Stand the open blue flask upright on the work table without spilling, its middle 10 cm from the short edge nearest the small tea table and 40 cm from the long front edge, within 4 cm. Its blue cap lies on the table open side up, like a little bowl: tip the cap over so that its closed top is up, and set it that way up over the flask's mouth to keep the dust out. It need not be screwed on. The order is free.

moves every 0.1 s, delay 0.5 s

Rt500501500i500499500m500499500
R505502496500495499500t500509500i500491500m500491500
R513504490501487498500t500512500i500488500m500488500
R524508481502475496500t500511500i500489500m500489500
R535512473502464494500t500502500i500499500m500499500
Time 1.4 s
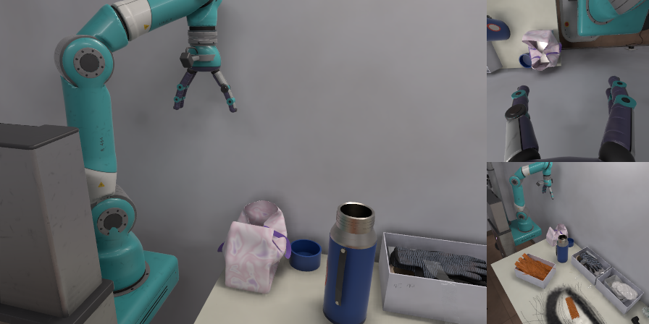C521 R479547457500600500404500529106t500437622i510562623m490562623e429520426

R543515468501457492500t500511502i500492502m500492502
R548516464500452491500t500500499i500498499m500498499
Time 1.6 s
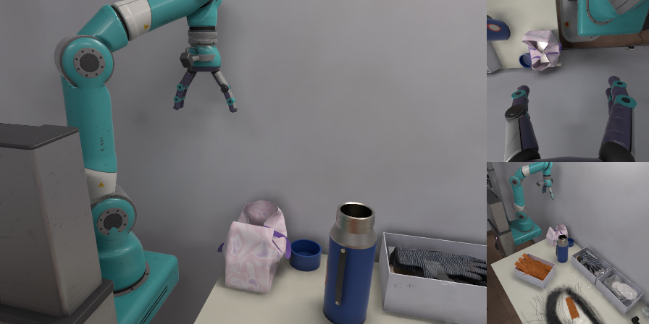C521 R480547456500600500404500527106t500439623i510560624m490560624e429520426

R549517462499450489500t500501499i500498499m500498499
R550517462497450488500t500501500i500499500m500499500
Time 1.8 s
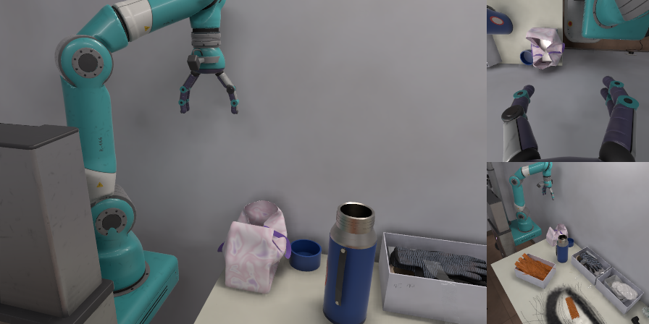C521 R484549453502600502401502511089t500448623i510551624m490551624e429520426

R550517462496451487500t500516500i500489500m500489500
R550517462495451487500t500500499i500501500m500501500
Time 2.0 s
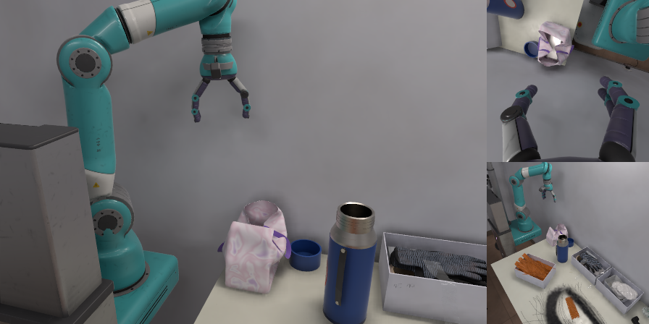C521 R493552446506600505402507481087t500449623i510551624m490551624e431520427

R550517462493451486500i500503499m500503499
R549517462492451485500t500491499
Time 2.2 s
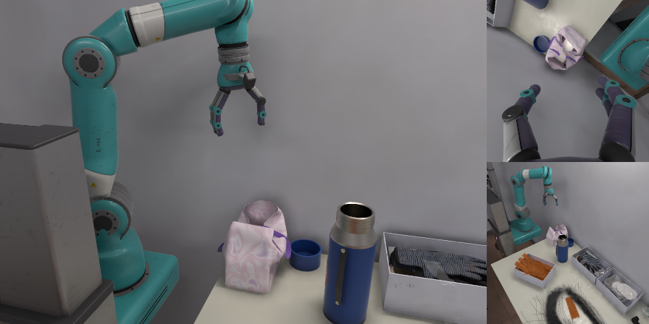C521 R503555438511599508416513448082t500451623i510547624m490547624e435521427

R548516463491453484500
R545515465491457484500
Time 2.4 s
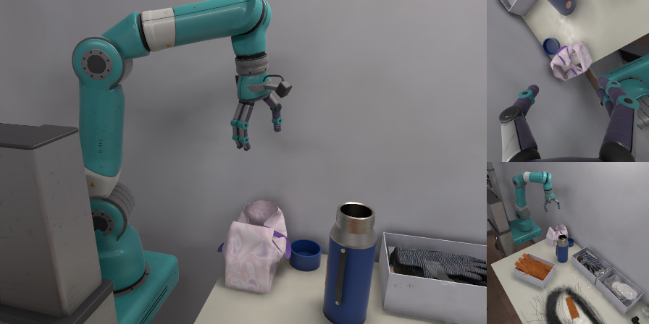C521 R513559430516598510440518422077t500455623i510546624m490546624e441521426

R537513472491465487500
R525509481493476491500
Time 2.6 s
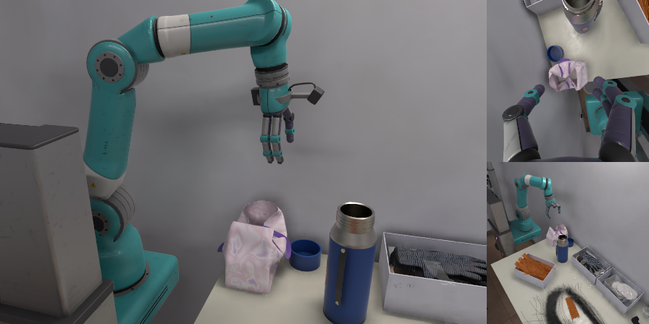C521 R523562423521597513472518406076t500455623i510545624m490545624e448523424

R515505490496486494500
R507502495498493497500
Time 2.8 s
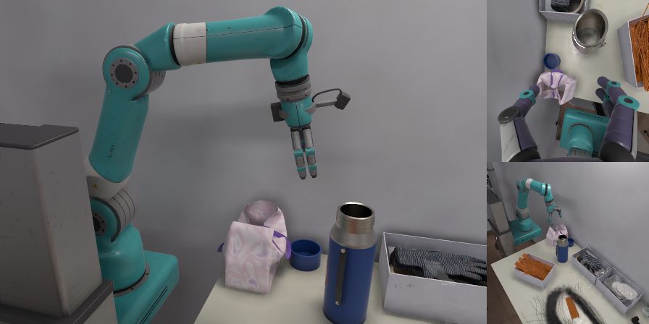C521 R533566415526595515508514401083t500451622i510548623m490548623e456526420

R504501497499497498500
hold
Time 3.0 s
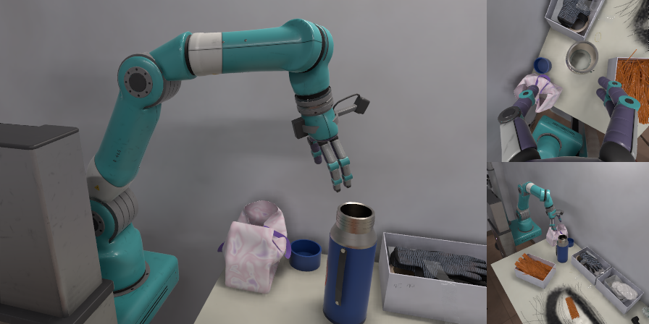C521 R541568408530594517534506406083t500451622i510548623m490548623e462529417

hold
R500501501t500501500i500499500m500499500
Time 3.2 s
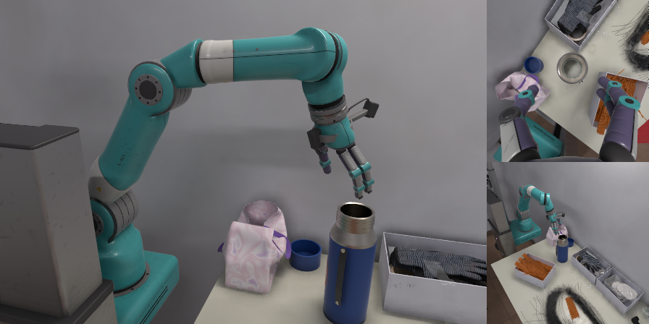C521 R545570406532593518545501411083t500451622i510548623m490548623e465530415

R504507502t500504500i500498500m500498500
R508514504t500508501i500494501m500494501
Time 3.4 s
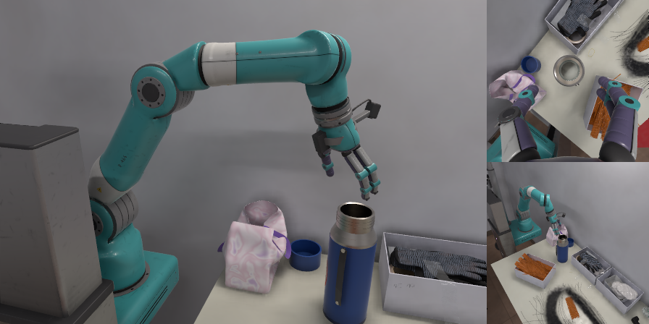C521 R545570405533593518547500412084t500451622i510548623m490548623e466531415

R513524505t500503500i500498500m500498500
R514531506t500507501i500494501m500494501
R510532504t500498500i500499500m500499500
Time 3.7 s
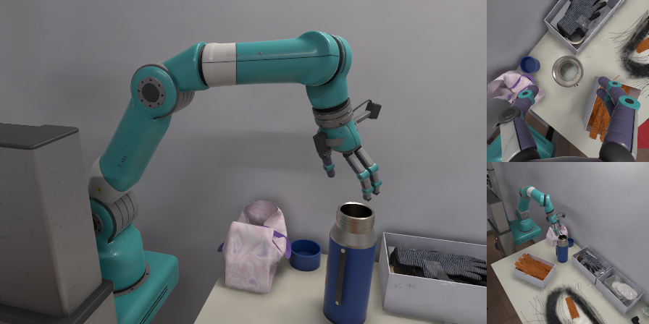C521 R546570405533593518547500412083t500451622i510548623m490548623e465531415

R504529502t500507500i500493500m500493500
R501522500t500499499i500499499m500499499
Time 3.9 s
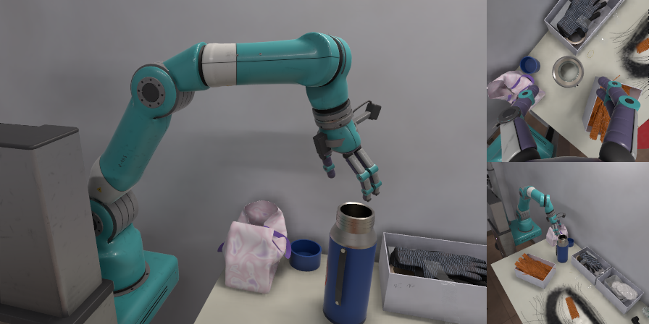C521 R547572406533593518547500412080t500453622i510547623m490547623e466531415

R500515500t500505500i500496500m500496500
R500508500t500514499i500490500m500490500
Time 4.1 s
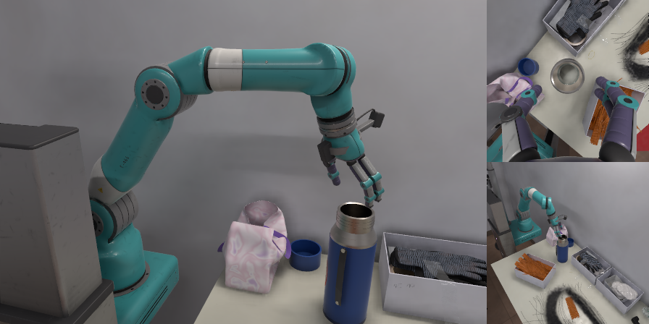C521 R549577407533593518547500412075t500456623i510545623m490545623e469533415

R500503500t500501500i500501500m500501500
Rt500498500
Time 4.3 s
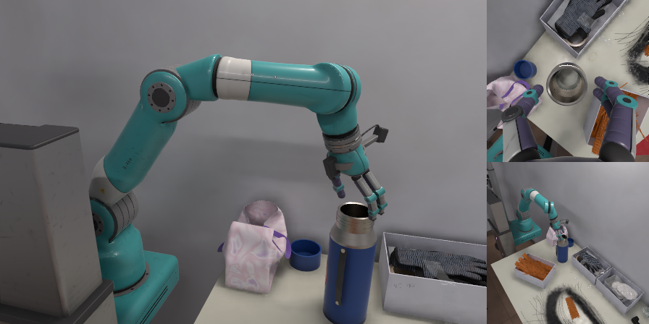C521 R551584407533593518547500412072t500457623i510543624m490543624e469533415

Rt500502500i500497500m500497500
Rt500516499i500486499m500487499
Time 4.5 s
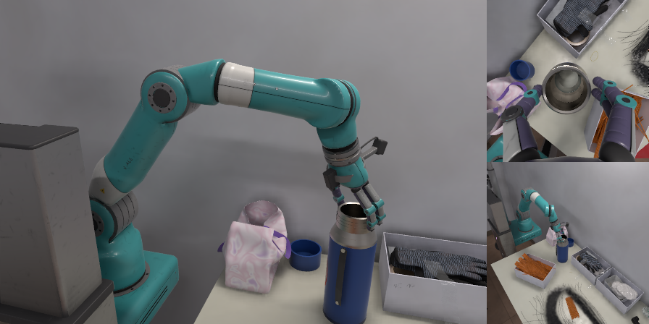C521 R551588408533593518547500412069t500458623i510540623m490540623e469533415

Rt500527495i500478497m500478497
Rt500529494i500478496m500478496
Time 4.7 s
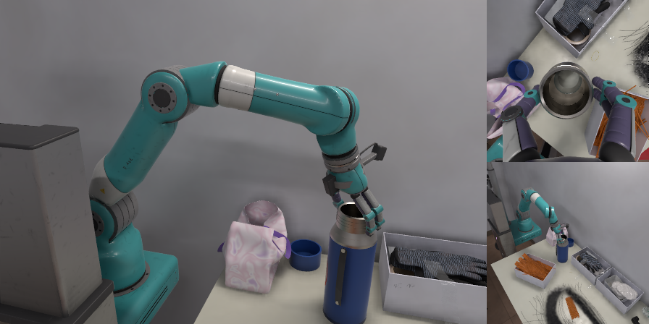C521 R551589408533593518547500412062t500461623i510537624m490538624e469533415

Rt500531493i500477496m500477496
hold
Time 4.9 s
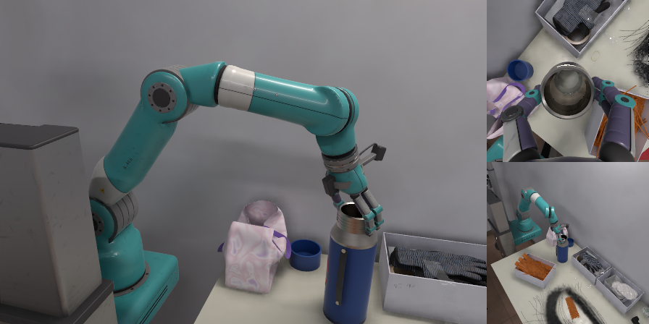C521 R551590408533593518547500412067t500458623i510540623m490540623e469533415

Ri500477495
hold
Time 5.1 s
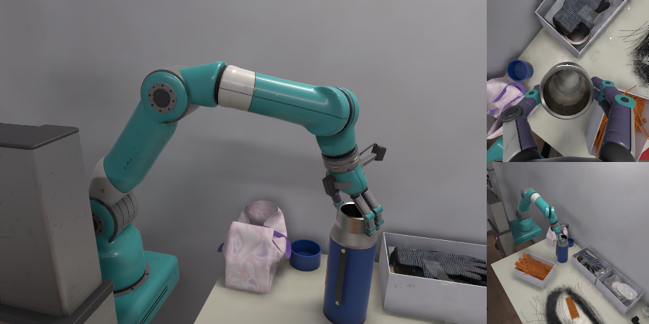C521 R551590408533593518547500412061t500461623i510535623m490536623e469533415

hold
R500492500
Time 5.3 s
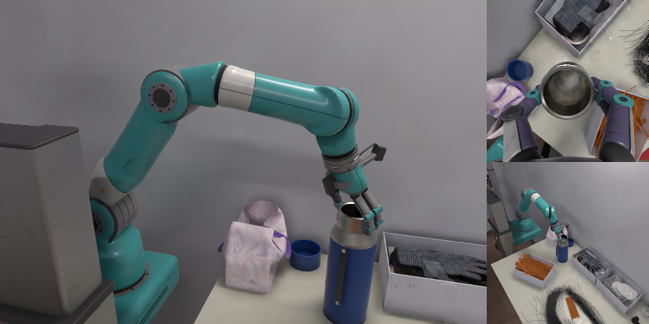C521 R551590408533593518547500412059t500461622i510535623m490535623e469533415

R499484499
R493476496
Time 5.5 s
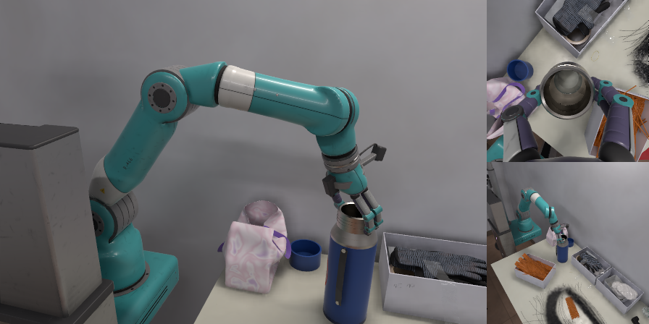C521 R551590408533593518547500412059t500462622i510535623m490535623e469533415

R483470493
R471475487
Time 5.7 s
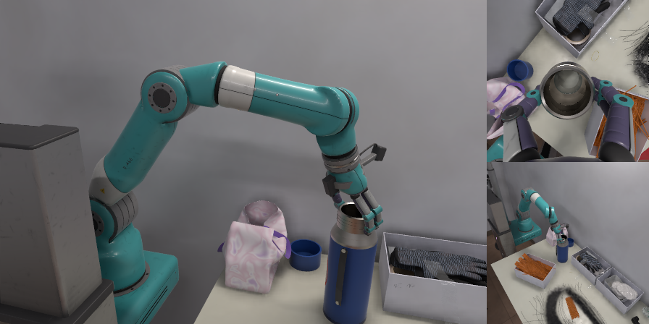C521 R551590408533593518547500412059t500462622i510535623m490535623e469533415

R461485483
R455493483
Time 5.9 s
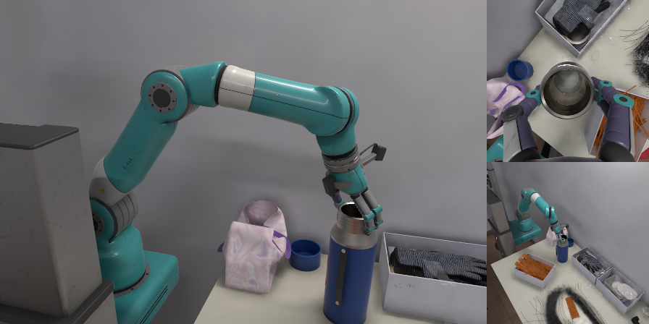C521 R551588408533593518547500412059t500462622i510535623m490535623e469533415

R453496486
R453498492
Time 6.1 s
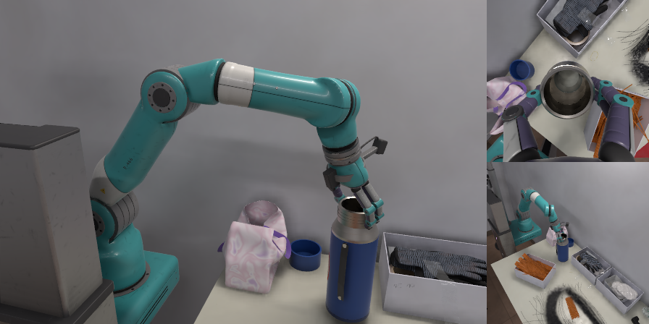C521 R550584407533593518547500412059t500462622i510535623m490535623e466531415

R452499497
R452500502
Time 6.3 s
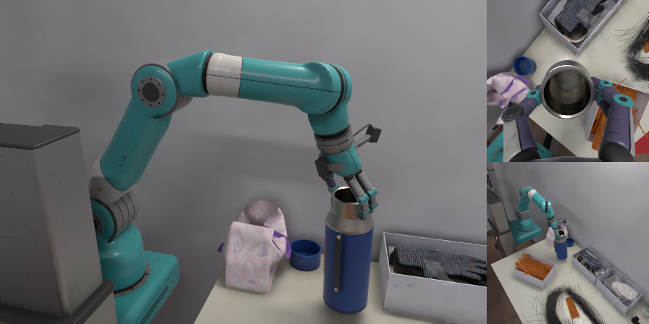C521 R543579404534593518547500412059t500462622i510535623m490535623e460528415

R453502505
R459508507
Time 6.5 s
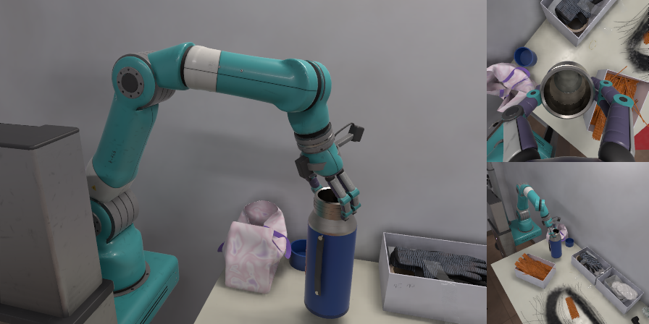C521 R534578400534592518547500412059t500462622i510535623m490535623e452525417

R467514506
R481518503
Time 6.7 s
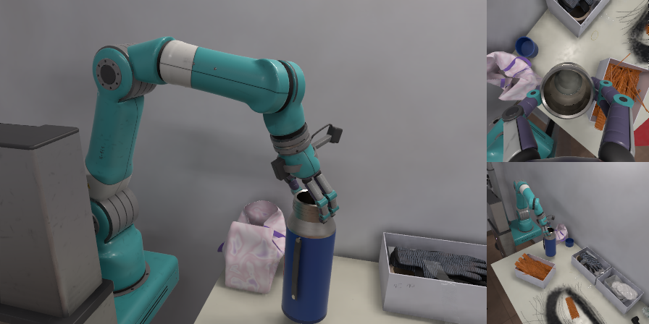C521 R524579399534592518547500412059t500462622i510535623m490535623e444522419

R493517501
R499514500
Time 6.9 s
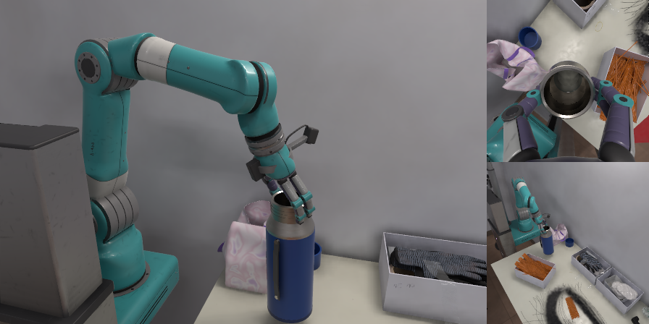C521 R514579400534592518547499412059t500462622i510535623m490535623e436521423

R499511500t500523496i500482497m500482497
R499505500t500508500i500494500m500494500
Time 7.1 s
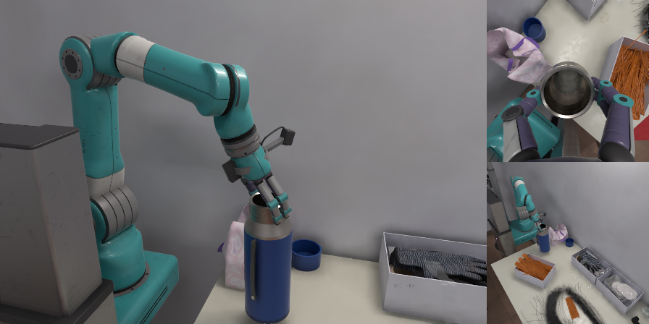C521 R506582401534592517547499412059t500462622i510535623m490535623e430520426

Rt500499500i500501500m500501500
Rt500498500i500502500m500502500
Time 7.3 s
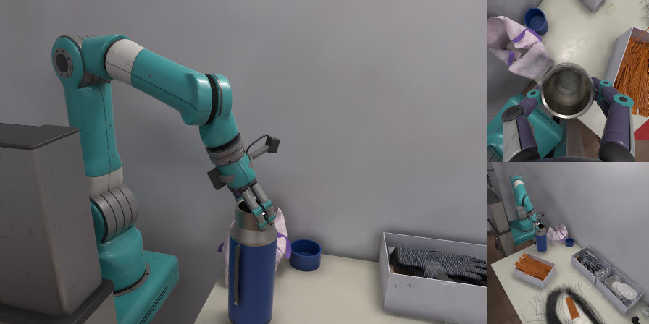C521 R503586402534593518547500412059t500462622i510535623m490535623e430520426

Rt500497500i500503500m500503500
Rt500496500i500504500m500504500
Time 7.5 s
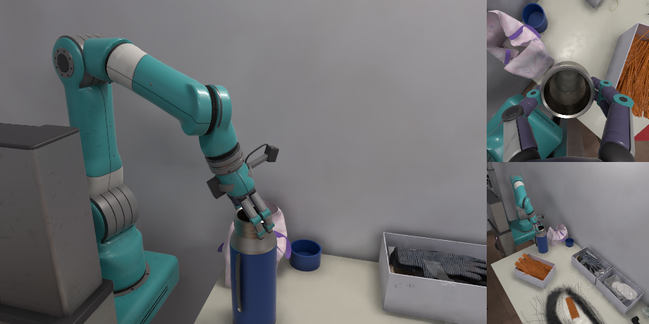C521 R503589402533593518547500412059t500462622i510535623m490535623e430520426

Rt500496500i500506500m500505500
Rt500498500m500504500
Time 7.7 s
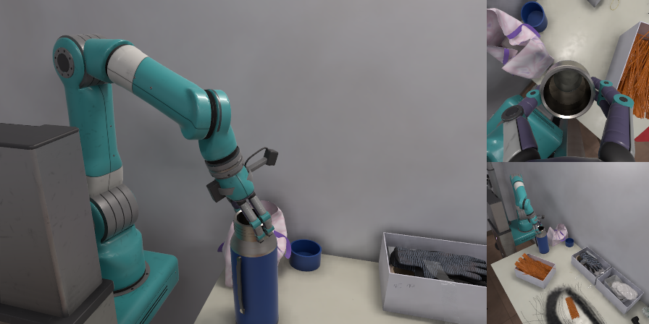C521 R503589402534593518547500412060t500461622i510535623m490536623e430520426

Ri500503500
hold
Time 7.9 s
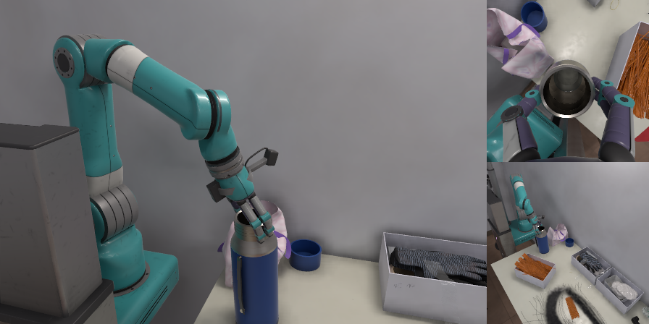C521 R503590402533593518547500412063t500459622i510537623m490537623e430520426

hold
hold
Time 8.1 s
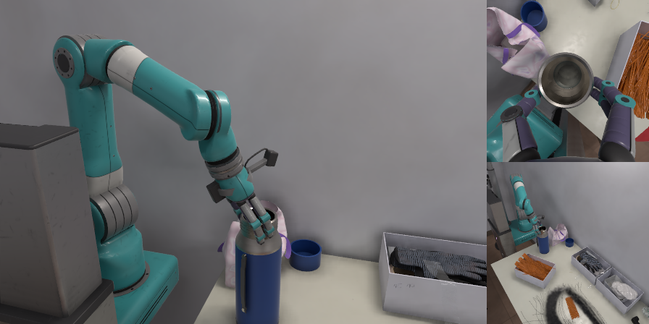C521 R503590402533593518547500412068t500457622i510539623m490539623e430520426

R500491500t500492500i500508500m500509500
R501481502t500490500i500510500m500511500
